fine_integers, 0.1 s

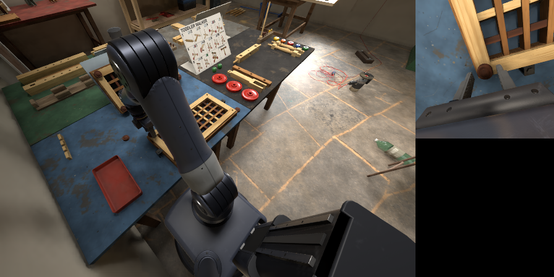R 505 -24 66, 0 0 -100, -100 -3 0, 50. Base. Head -46 56. Camera -9 102 664, 39 -41 -83, -72 -69 0
50467,-2436,6566,22486,-21898,-56,4973,0,0,0,-8094,9706

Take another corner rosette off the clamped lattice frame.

50394,-2402,5908,22482,-21901,-53,4973,0,-1,2,-8101,9706
